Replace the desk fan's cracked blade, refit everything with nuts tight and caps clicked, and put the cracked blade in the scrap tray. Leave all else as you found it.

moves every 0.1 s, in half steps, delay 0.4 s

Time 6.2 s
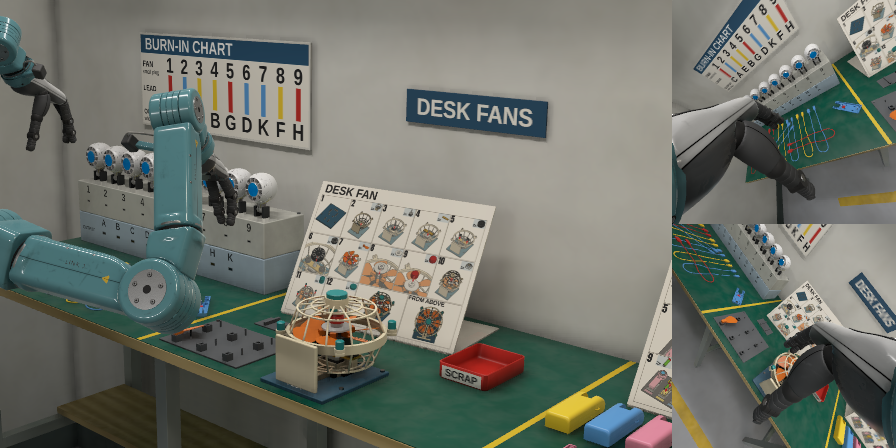C513 R453591643500600500540500592096t515488623i521606624m504606625e443602581 L368570727500600500460500408096t515512623i521394624m504394625e298561720

hold
R500496500 L500494500
R499484497e501488503 L499482497e498486495
R499468497e499474502 L498468495e499472488
R497454497e498458499 L498454495e500462485
R499446497e498448495 L499446497e502456481
R500442500e499442493 L500442500e505456480
R500446500501500498500e497444492 L502446501503500499500e504458482
R500450500e497450492 L500452500e503460484
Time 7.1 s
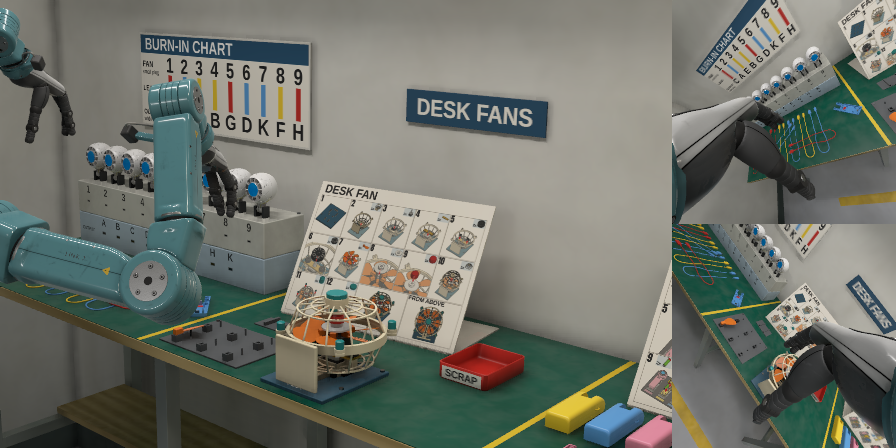C513 R452584642500600500540500592096t515488623i521606624m504606625e443596582 L368563726500600500460500408096t515512623i521394624m504394625e299555717

R500456500e497454492 L500456500500500500500e502464486
R501458503e497454492 L501458503e504464486
R501458503e496454494 L501460503e504466486
R500456500e496452494 L500458500e504464486
R500458500e498454495 L499458502e503464488
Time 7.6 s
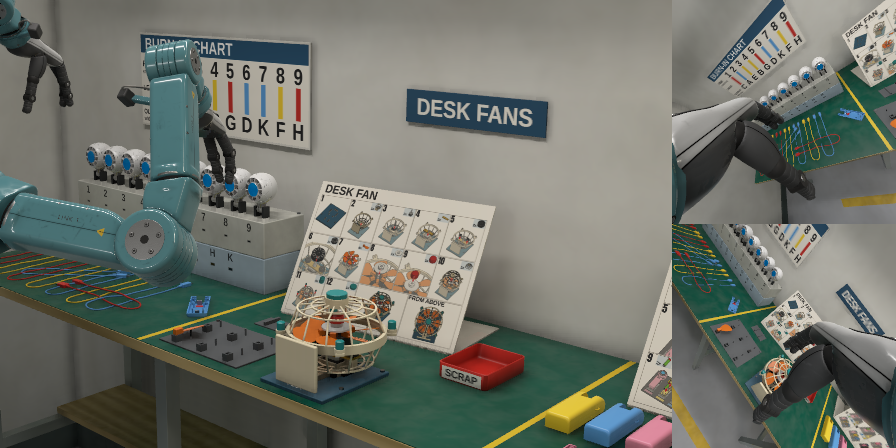C513 R452570642501600500540499592096t515488623i521606624m504606625e443582580 L367549726500600501460501408096t515512623i521394624m504394625e299544713

R501466503499500502500e497462497 L501466503e503470488
R503478503e497476501 L503480503e502480495
R501492503e499492506 L503494503500500500500
Re500502504
hold
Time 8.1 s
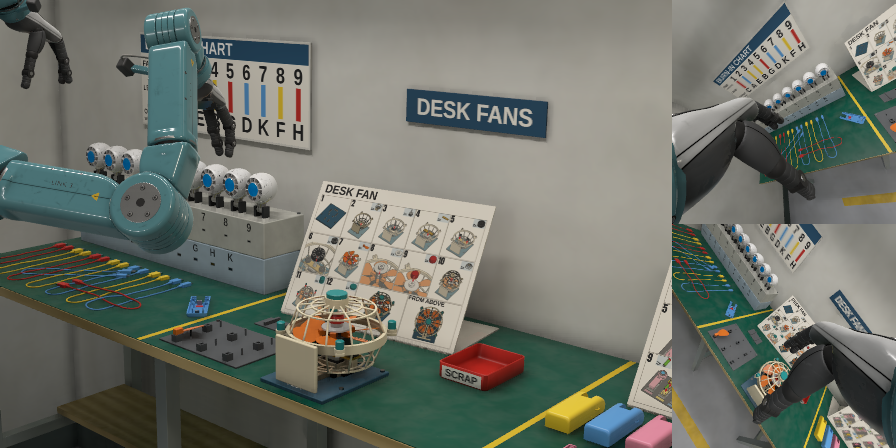C513 R452560642500600500540500592096t515488623i521606624m504606625e442570578 L368539727500600500460500408096t515512623i521394624m504394625e300535709

hold
hold
hold
B501497499
B503491496
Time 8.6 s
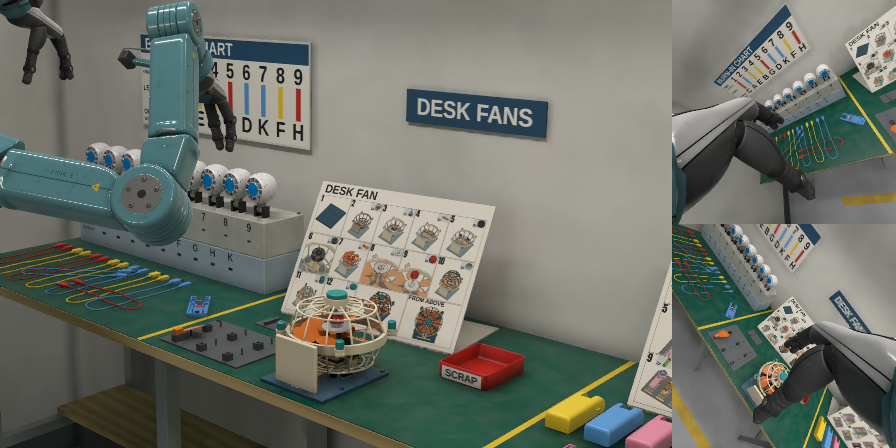C513 R453559643500600500540500592096t515488623i521606624m504606625e442569579 L368538727500600500460500408096t515512623i521394624m504394625e301535709

B505483493
B507474490
B509466486
B511459483
B513453481
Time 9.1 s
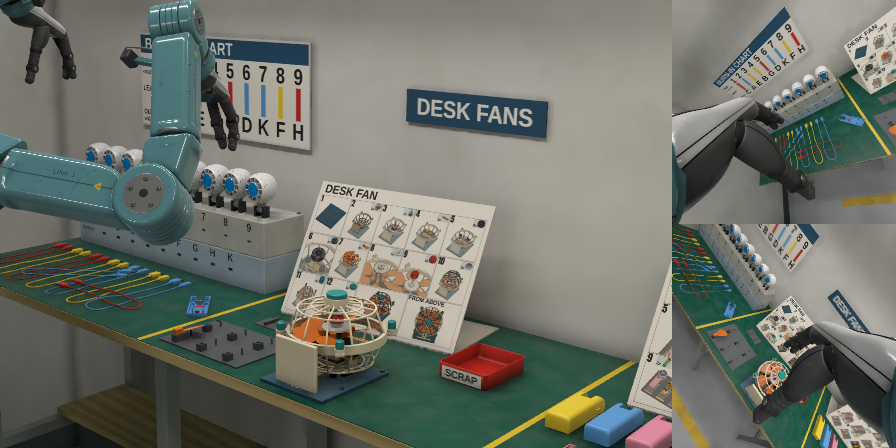C513 R456559641500600500541500591096t515488623i521606624m504606625e446569577 L373538726500600500459500409096t515512623i521394624m504394625e306534709

B515448479
B516443477
B516439475
B517436473
B518434473
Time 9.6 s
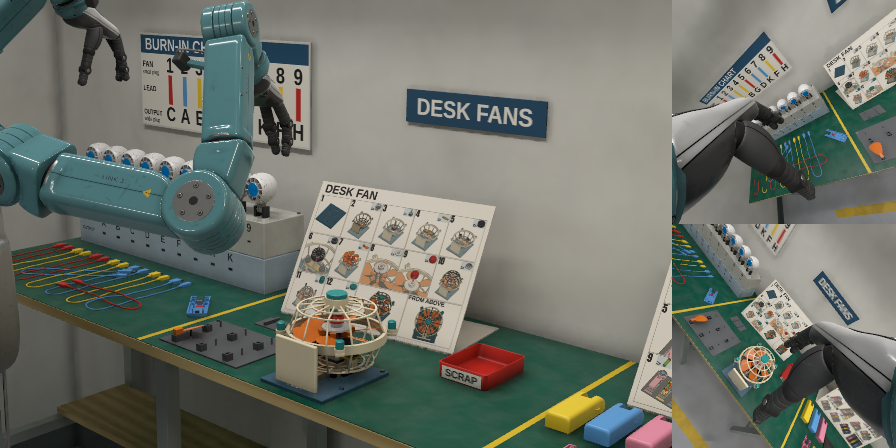C513 R482559627500600500547500588096t515488623i521606624m504606625e467569564 L404538718500600500453500412096t515512623i521394624m504394625e336534705

B518434473
B517434473
B517435473
B517437474
B516441476
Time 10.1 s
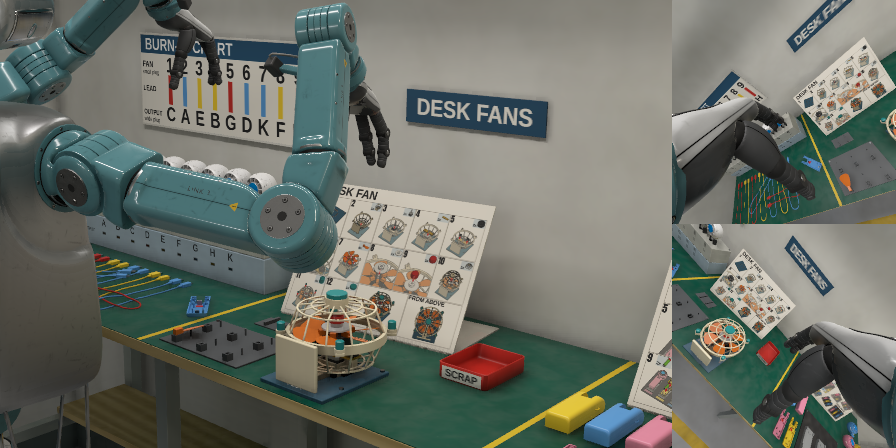C513 R516559605500600500555500584096t515488623i521606624m504606625e491569547 L446538703500600500445500416096t515512623i521394624m504394625e372534698

B515445478
B514450479
B512456482
B510463485
B508471488
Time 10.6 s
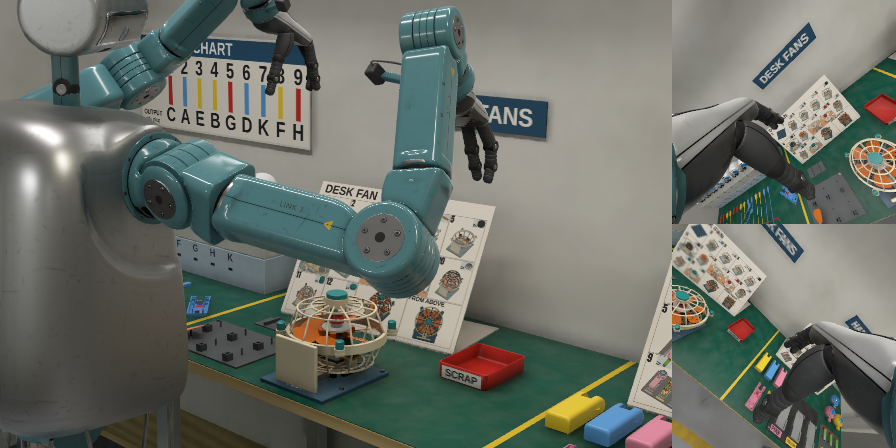C513 R552559576500600500563500577096t515488623i521606624m504606625e524569518 L494538681500600500436500423096t515512623i521394624m504394625e424534682

B506478491
B504486494
hold
hold
hold
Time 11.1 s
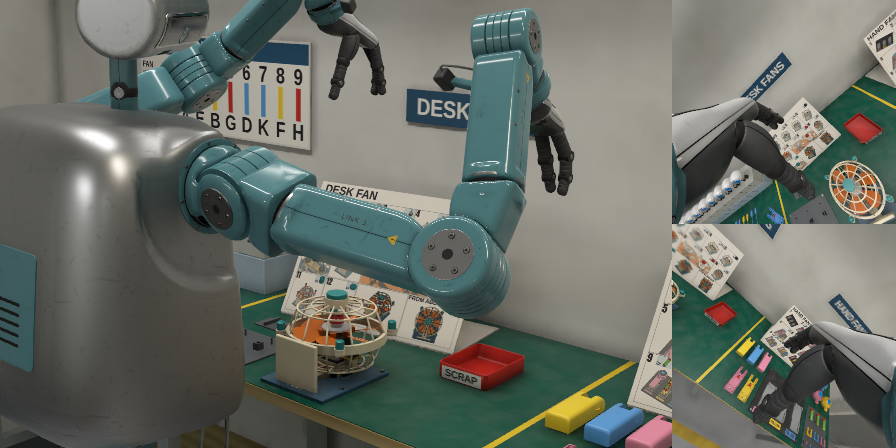C513 R569559560500600500568500574096t515488623i521606624m504606625e538569503 L517538667500600500432500426096t515512623i521394624m504394625e447534672

hold
hold
hold
hold
hold
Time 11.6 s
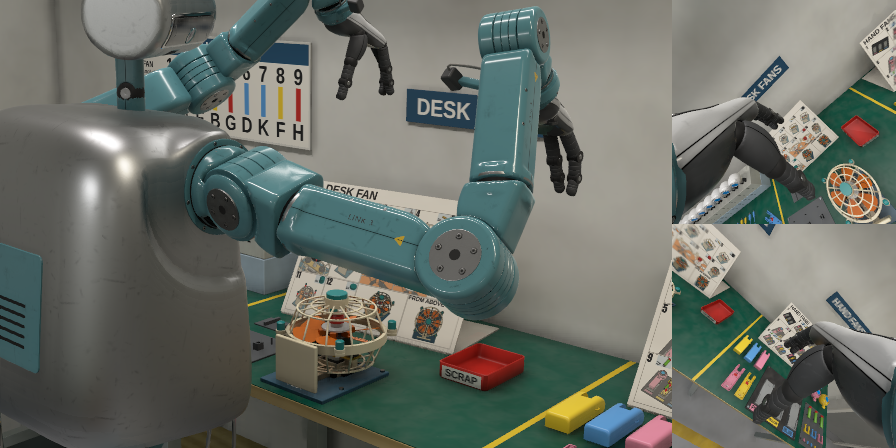C513 R570559559500600500568500573096t515488623i521606624m504606625e539569502 L518538667500600500432500427096t515512623i521394624m504394625e448534672

Li499500500m500505500
Li497500500m500529496
Li496500500m501554477
Li495500500m502553460
Lm502532455
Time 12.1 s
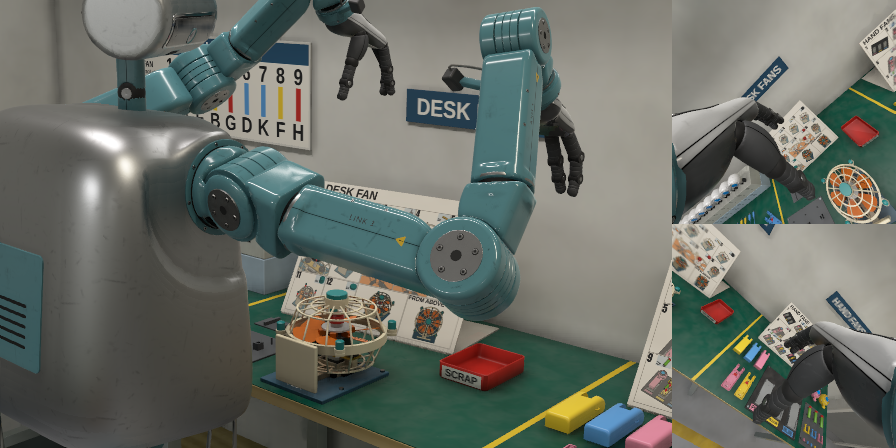C513 R570559559500600500568500573096t515488623i521606624m504606625e539569502 L518538667500600500432500427096t515512623i521394624m504394625e448534672

Lm501511471
hold
Lm500501496
hold
Lm500500499
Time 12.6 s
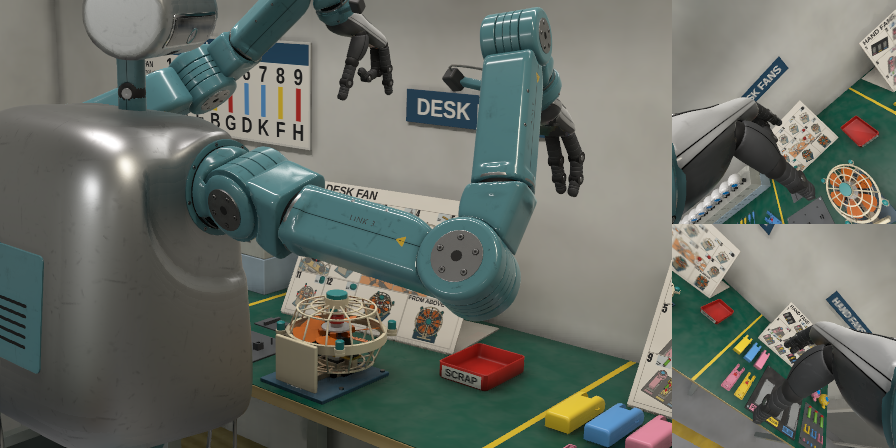C513 R570559559500600500568500573096t515488623i521606624m504606625e539569502 L518538666500600500432500427072t515512623i515395624m506456578e448534672

Ri498500500m500487500
Ri496500500m500461491
Ri495500500m501444468
Rm502453454
Ri498500500m502476460
hold
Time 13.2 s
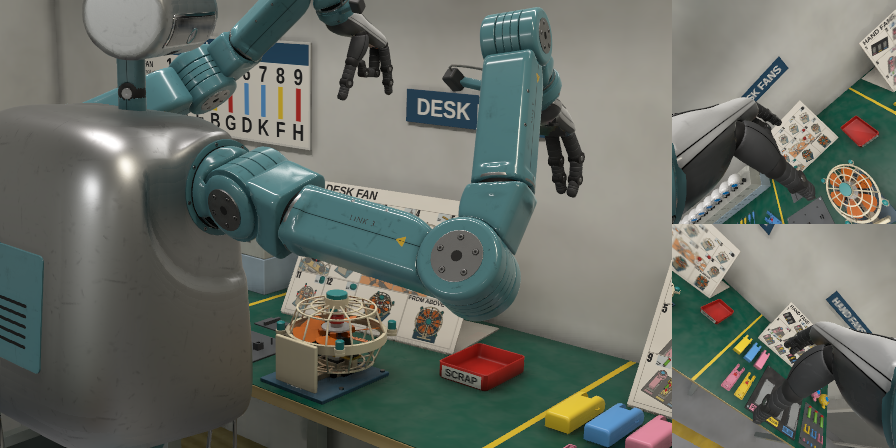C513 R570559559500600500568500573096t515488623i520606624m504599625e539569502 L518538667500600500432500427072t515512623i515395624m506457574e448534672

Rm500499492
hold
Rm500500499
hold
hold
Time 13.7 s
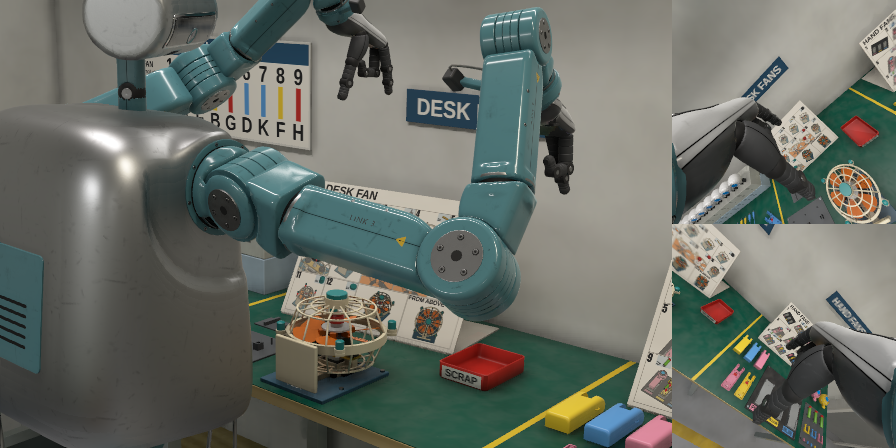C513 R570559559500600500568500573072t515488623i516605624m506543575e539569502 L518538667500600500432500427072t515512623i515395624m506457574e448534672

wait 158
R500518515500502500500t500503501i500498501 L497520501500508500500t500497501i500508502e489510519
R499538530500504500500t500508501i499492501e494512495 L495544502500520500500t500495502i500510502e478526538
R497560551500508500500t500511501i499489501e494508495 L490570502500530500500i500509501e464538556
R494574563500510500500t500512501i500488501e496520500 L488588501500538500500t500496501i500505500e450540563
R493580569500510500500t500510498i500487492 L488600503497544501500t500495500i500504500e444552565
R489582572501510498500t500511492i500487487 L486604502497546501500i500505499e451566555
R486584575501512498500t500512484i501489483 L486606502497546501500t500496500i500505498e459578543
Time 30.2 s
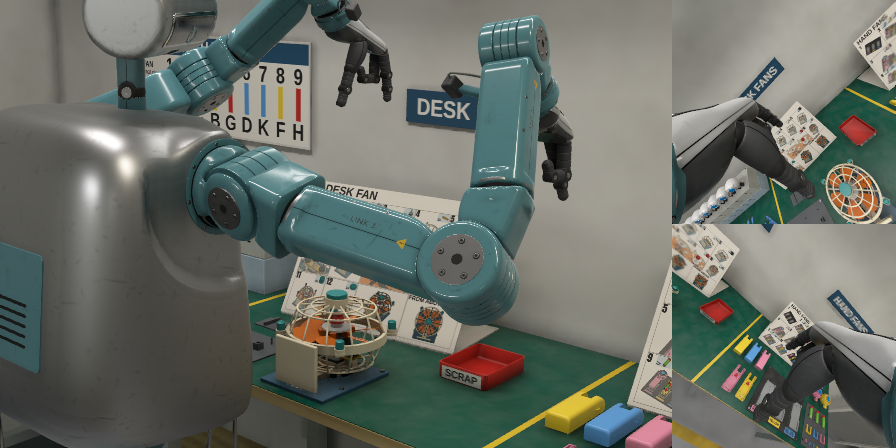C513 R570564563500600500569500572064t515493624i515600625m506543574e538571501 L517544667500600501426501433064t515509624i515403626m506457574e444539679

R485578577503512499500t500510484i501491489e510462502 L487602501500544500500t500496500i500505494e461578533
R484568565502510501500t501509489i502490495e516466514 L488588501500540500500t500495500i500505492e465568524
R485556553502508501500t501511495i501490499e519512531 L490574502498534499500i500504492e470556517
R484548550502506501500t501510499i500495500 L493566501498530499500t500496499i500504492e472546514
R477556560502508501500t500504500i500497500 L491578500500532500500t500496496i500504492
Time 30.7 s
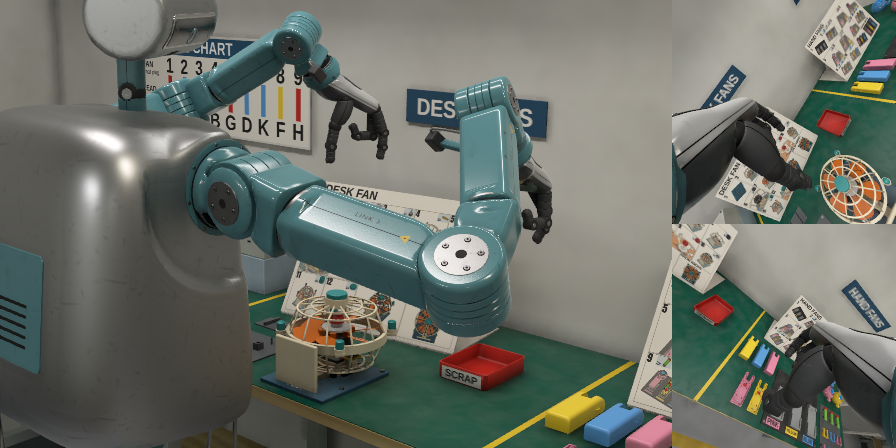C513 R568585582500600499576500564034t516513614i516579610m506543574e539568502 L514570667500600500406500467053t515502625i515411624m506457574e432556692

R470566572501510498500 L489594504499540502500t499495494i500505493
R460568579501510498500 L487604505499544502500t499495492i500505495
R452566577500510500500t500502500i500499500 L486604502500546500500t500495491i501505498
R447562575500512500500t500499499i500498499 L487602501498546499500t500496492i501504499
R441558572501512498500t501505498i501493497m500500498 L488598503498542499500t500496493i500505500
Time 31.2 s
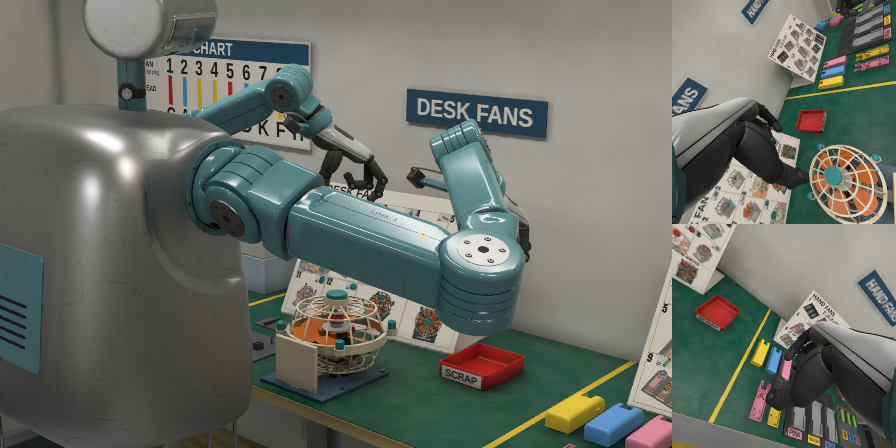C513 R563601597499600500581501558017t517524607i517569608m506543574e544581517 L511591667500600501400500498042t516495623i516420611m506457574e424570695

R435556572501512498500t501502500i500499500m500501500 L490582502500536500500t501495494i501505500
R428552568500510500500t501504499i501497499m500500499 L491562500500528500500t501495495i500505500
R421548563500510500500t500500501i499504502m500500501 L496536500500516500500t501496497i501505500
R416544561500512500500 Lt500496499i500505501
R413542557500512500500i499503501e463526582 Lt501495500i501505501
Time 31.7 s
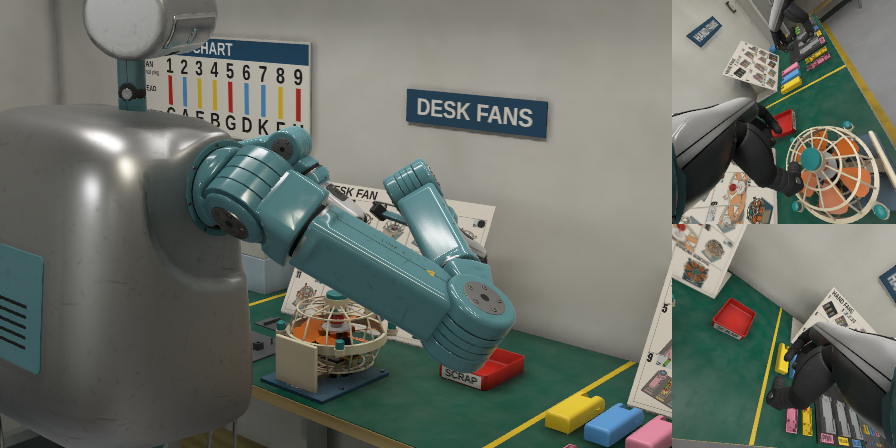C513 R549617617500600500587500550013t517526606i518564606m506543573e542599541 L508617668500600499407500537030t515487610i517427607m506457574e418584694

R408540553500510500500t500499500e492484580 Lt501495500i501505500
R408540548500510500500e515448584 Lt501496500i501506500
R411540541500510500500e512440591 Lt500495500i500506500
R426534532499510502500e498456578 L500500500t500495500i500505500
R442526522e489474559 Lt500495500i500506500
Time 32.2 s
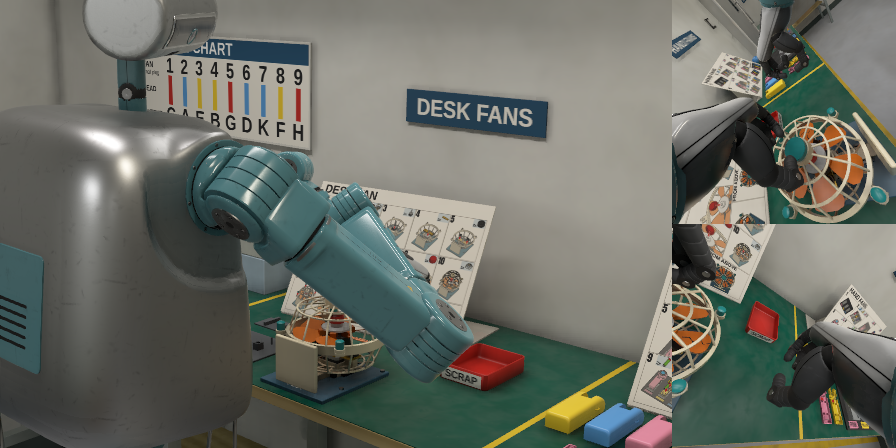C513 R528629633500600500591500540014t517527607i517568608m506543574e534606564 L507624668500600500411500546019t516480607i518434608m506457574e417586693

R466514511501504503500e490486533 Lt501495500i501506500
R488506503 Lt501495500i501506500
Lt501495499i501506499
Lt500495499
Lt500495499i500502499
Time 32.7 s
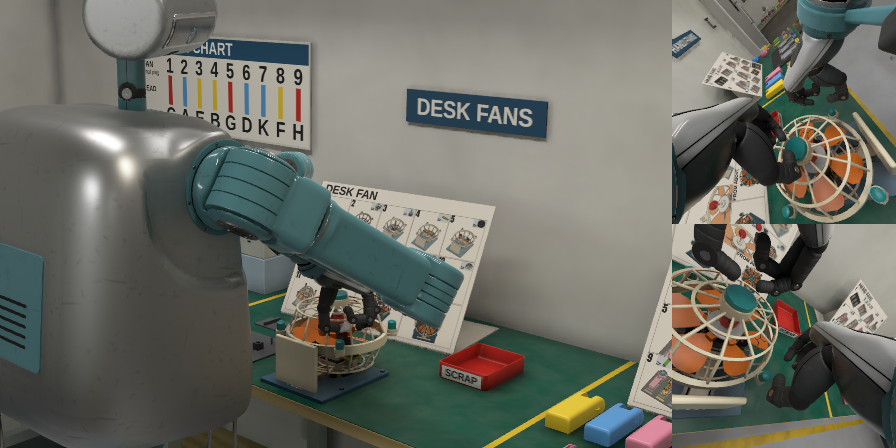C513 R509638642500600500594500534014t517526606i517568608m506543574e534596581 L507624668500600500411500546008t517472607i518443609m506457574e417586693

L500506500t500496500
R500500500 L497522501t500496500
L497532501t500496500
L497526501t500496500
L499518502t500496500
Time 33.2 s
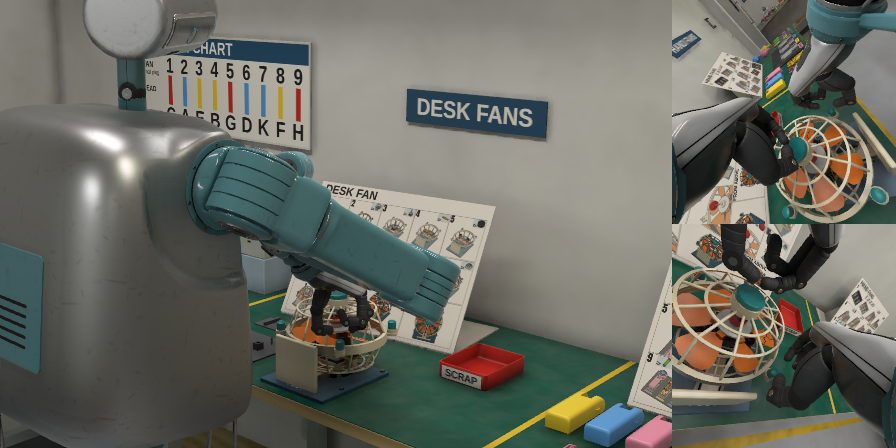C513 R508638642500600500594500533014t517526606i517568608m506543574e534596581 L507624668500600500411500546000t518465606i519449608m506457574e417586693

L497522501t500496500
L497526501t500496500
Lt501495497i501504498m500500499
Lt502488493i502511494m500500497
Lt503482488i504517489
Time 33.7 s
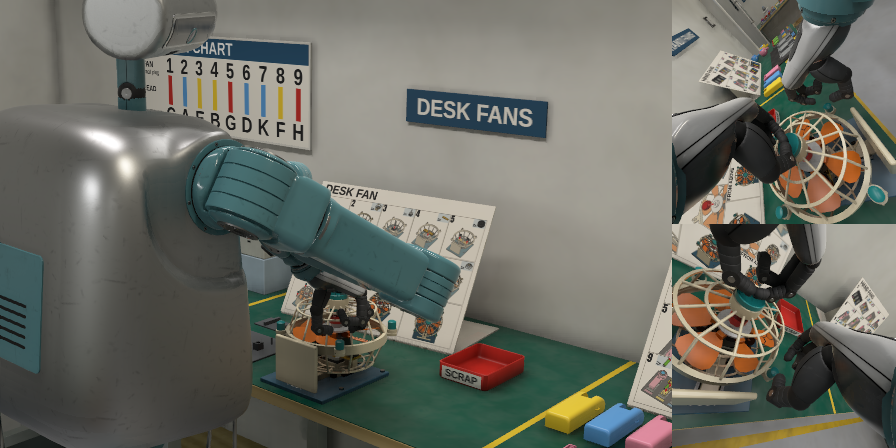C513 R508638642500600500594500533014t517526606i517568608m506543574e534596581 L507628668501600500411501546000t518461606i519449607m506457574e416588693

Lm500500497
Lm500500497
R501510503 Lm500500497
R501522503 Lm500500497
R501528503 Lm500500497
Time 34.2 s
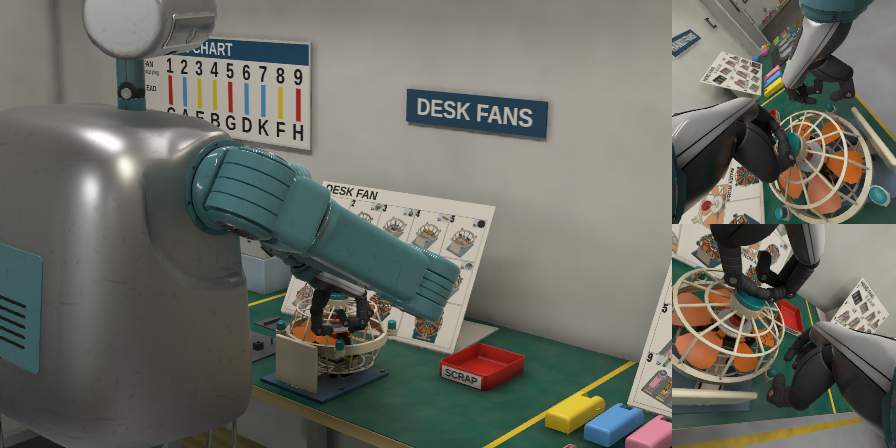C513 R508638642500600500594500533014t517526606i517568608m506543574e534596581 L507629668501600499411501546000t518459605i520449605m506457572e416589693

R502526501 Lm500500497
R500516500 Lm500500497
Lm500500497
hold
Rt500501500i500498500 Lm500499498
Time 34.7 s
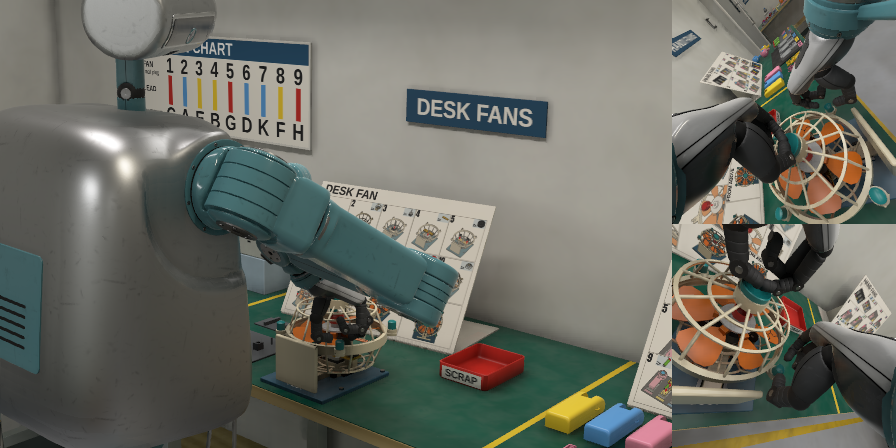C513 R508643642500600500594500533014t517526606i517568608m506543574e533598580 L507629668501600499411502546000t518460605i520449606m506456567e416589692

Rt501505500i501495500
Lm500499499
Rt500504500i500495500
Ri501495500
Rt500501500i501495500
Rt500502500i501495500
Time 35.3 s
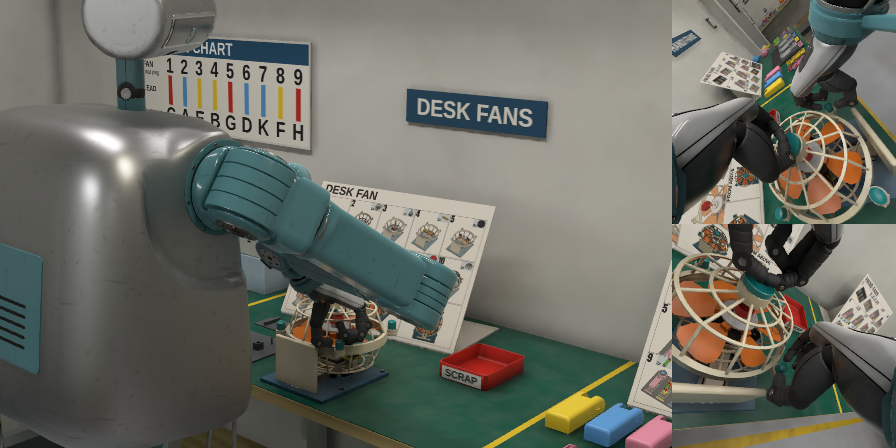C513 R508644642500600500594500533009t518530606i518564608m506543574e533599580 L507629668501600499411502546000t518460605i520449606m506455563e416589692

Rt500503500i500500499
Rt500502500
R501498503t501504497i501493496m500500499
R501492503t501511494i502486493m500500497
R501488503t502517490i504481489
R501486503m500500497
R500482504t502518490i504481488m500500497
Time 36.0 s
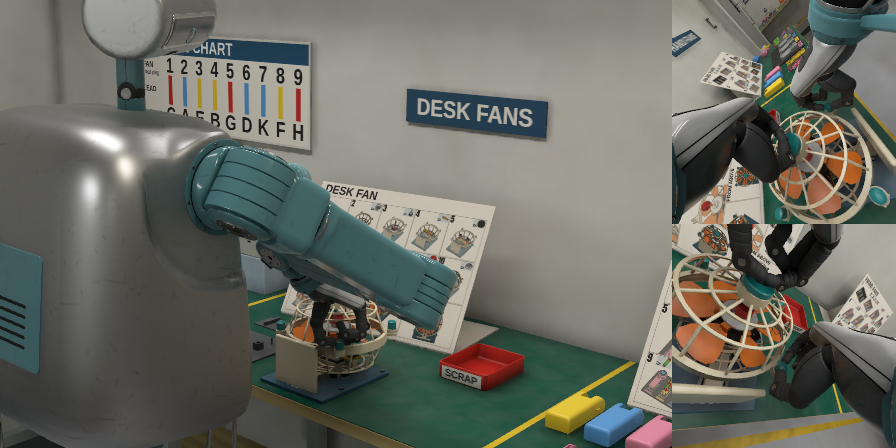C513 R508643642500600500594500533004t518533607i518561608m506543574e533598580 L507629668501600499411502546000t518459605i520449606m506455563e416589693

R500478504t502519488i504481487m500500497
R500476504i505480486m500500497
R500476504m500500497
R500486500t502520486i504479485m500500497e503486508
R502492501498500499500e506486507
